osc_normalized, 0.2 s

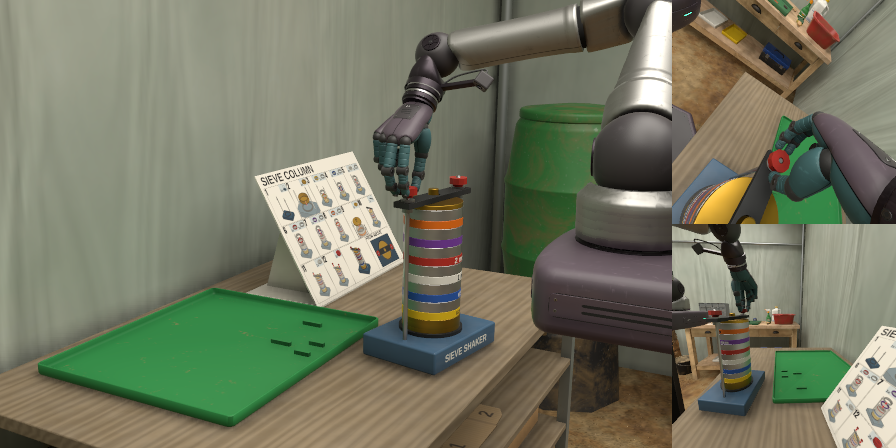R 439 -140 309, 1 0 -100, 10 99 0, 31, tips 15 23 124, 24 69 125, 6 69 125, -10 40 66, -22 39 59. Base. Camera -113 1058 551, 48 -84 -23, -87 -50 0

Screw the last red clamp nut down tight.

[0.005, 0.000, -0.002, -0.002, 0.002, 0.138, 0.52, -0.002, 0.015, 0.000, 0.000, -0.020, 0.000, 0.000, -0.019, 0.000, 0.000, 0.000, 0.000, 0.000, 0.000, 0.000, 0.000, 0.000, 0.000]
